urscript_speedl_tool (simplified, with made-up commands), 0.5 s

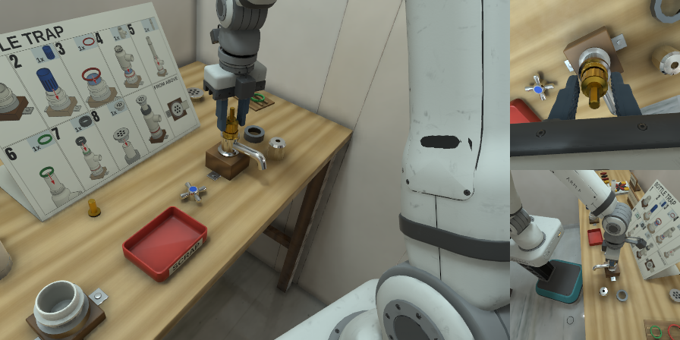R -1 391 600, 0 100 1, 83 0 56, 36. Camera 1332, 8 65 76, 99 -12 0

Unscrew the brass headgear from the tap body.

speedl(in_tool([-0.002, 0.000, 0.000, -0.01, -0.01, 2.07]), a=5)
rq_move(172)
